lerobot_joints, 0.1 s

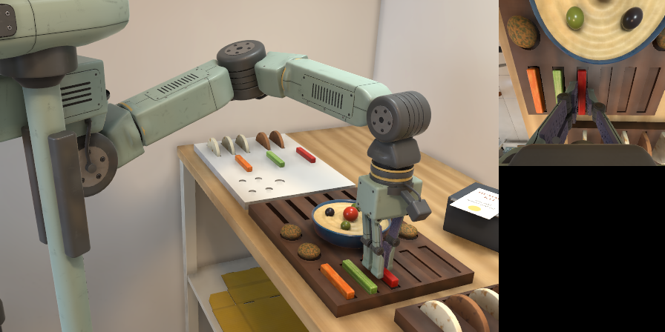R joints 11 107 90 99 73 88 11, 467 -452 44, 0 0 -100, 86 -52 0, 13. Torso joints 619. Base. Camera -270 -729 517, 74 55 -38, 60 -80 2
{"j1.pos": 11.2, "j2.pos": 107.2, "j3.pos": 89.6, "j4.pos": 98.8, "j5.pos": 73.0, "j6.pos": 87.9, "j7.pos": 11.4, "grip.pos": 11, "t1.pos": 618.7, "forward.pos": 0.0, "left.pos": 0.0, "turn_left.pos": 0.0}

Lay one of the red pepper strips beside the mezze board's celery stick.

{"j1.pos": 11.2, "j2.pos": 107.0, "j3.pos": 89.8, "j4.pos": 98.9, "j5.pos": 73.2, "j6.pos": 87.6, "j7.pos": 11.4, "grip.pos": 10, "t1.pos": 618.8, "forward.pos": -0.2, "left.pos": 0.0, "turn_left.pos": 0.0}
